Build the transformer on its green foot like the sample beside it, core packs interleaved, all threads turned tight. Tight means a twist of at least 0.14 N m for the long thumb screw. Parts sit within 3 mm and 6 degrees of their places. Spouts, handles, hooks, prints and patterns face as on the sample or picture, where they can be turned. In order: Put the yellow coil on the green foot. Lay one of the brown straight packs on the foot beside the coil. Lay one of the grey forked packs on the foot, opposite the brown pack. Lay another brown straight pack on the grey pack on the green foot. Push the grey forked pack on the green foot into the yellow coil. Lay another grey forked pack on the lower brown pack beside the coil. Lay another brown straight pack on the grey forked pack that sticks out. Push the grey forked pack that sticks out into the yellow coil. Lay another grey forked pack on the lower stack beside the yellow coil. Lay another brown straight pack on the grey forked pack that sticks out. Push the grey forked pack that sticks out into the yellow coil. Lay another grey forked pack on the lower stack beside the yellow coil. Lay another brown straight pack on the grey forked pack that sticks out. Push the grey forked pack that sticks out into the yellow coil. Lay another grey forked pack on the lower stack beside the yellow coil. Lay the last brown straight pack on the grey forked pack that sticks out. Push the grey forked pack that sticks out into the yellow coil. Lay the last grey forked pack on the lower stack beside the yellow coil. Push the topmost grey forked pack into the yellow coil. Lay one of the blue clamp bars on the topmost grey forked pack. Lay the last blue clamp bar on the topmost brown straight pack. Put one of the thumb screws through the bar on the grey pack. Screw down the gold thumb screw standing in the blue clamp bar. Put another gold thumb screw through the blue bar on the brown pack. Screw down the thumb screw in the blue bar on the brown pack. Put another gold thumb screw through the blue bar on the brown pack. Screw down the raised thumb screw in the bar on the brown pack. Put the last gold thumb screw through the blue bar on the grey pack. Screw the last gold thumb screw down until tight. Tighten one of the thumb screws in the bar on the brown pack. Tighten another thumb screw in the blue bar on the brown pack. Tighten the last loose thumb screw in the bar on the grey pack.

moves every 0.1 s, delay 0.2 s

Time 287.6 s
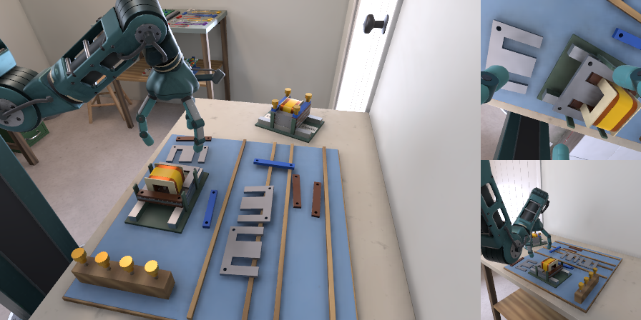C539 R465585376497599486477486404107t500438653i554531653m447531652e403554361

R500481500e499479500
R500480500e499479500
R500480500e499479500
R500484500e497480500
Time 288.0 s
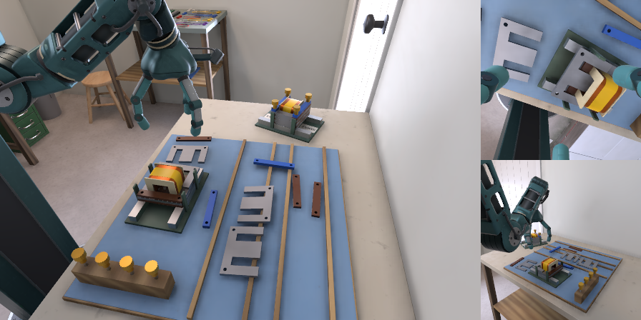C539 R465575376497599486477486404107t500438653i554531653m447531652e404545361

R500492500e497487500
hold
hold
R500499500
